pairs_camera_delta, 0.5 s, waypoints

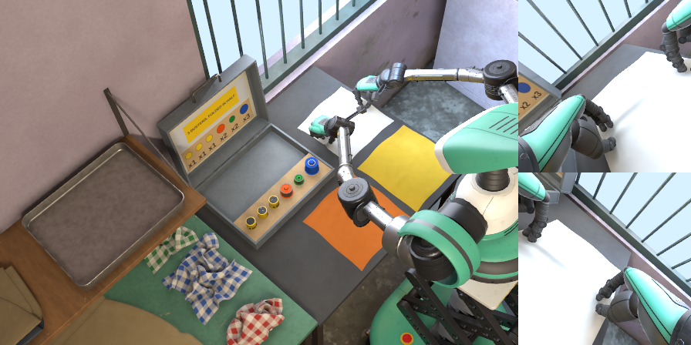R 381 -249 2205, 7 58 81, -78 -47 40, 9, tips 15 35 125, 24 52 125, 6 67 125, -10 40 66, -22 39 60. L 236 -127 2141, 13 50 86, 60 65 -46, 15, tips 15 -23 125, 24 -53 126, 7 -54 125, -10 -40 66, -22 -39 60. Base. Camera 1751, -10 -55 -83

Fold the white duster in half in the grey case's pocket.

R: position x=+0 y=+1 z=+3 grip=-9 thumb thumb_x=+3 thumb_y=+29 thumb_z=-12 index index_x=-4 index_y=-13 index_z=-5 middle middle_x=+0 middle_y=-12 middle_z=-4 ring ring_x=+0 ring_y=+0 ring_z=-3 little little_x=+1 little_y=+0 little_z=-3 | L: position x=+0 y=+1 z=+3 rotation rx=-0.1 ry=+0.0 rz=+0.0 grip=-15 thumb thumb_x=+1 thumb_y=-21 thumb_z=-5 index index_x=-3 index_y=+11 index_z=-4 middle middle_x=-1 middle_y=+11 middle_z=-4 ring ring_x=+0 ring_y=+0 ring_z=-2 little little_x=+1 little_y=+0 little_z=-2 | base forward=+0 left=+0 turn_left=+0.0
